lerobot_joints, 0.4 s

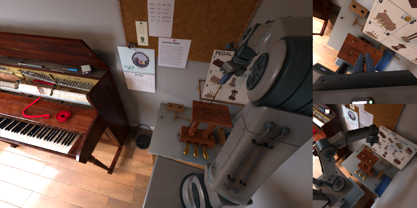R joints -18 13 -29 93 13 70 127, 543 -29 553, 11 9 -99, 63 -78 0, 5. Torso joints 593. Base. Camera -2 172 920, 62 18 -76, 28 -96 0
{"j1.pos": -17.9, "j2.pos": 12.9, "j3.pos": -28.8, "j4.pos": 93.4, "j5.pos": 13.1, "j6.pos": 70.3, "j7.pos": 127.2, "grip.pos": 5, "t1.pos": 592.6, "forward.pos": 0.0, "left.pos": 0.0, "turn_left.pos": 0.0}

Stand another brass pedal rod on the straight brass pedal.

{"j1.pos": -17.6, "j2.pos": 14.1, "j3.pos": -28.5, "j4.pos": 97.6, "j5.pos": 14.1, "j6.pos": 65.2, "j7.pos": 125.9, "grip.pos": 0, "t1.pos": 592.7, "forward.pos": 0.0, "left.pos": 0.0, "turn_left.pos": 0.0}
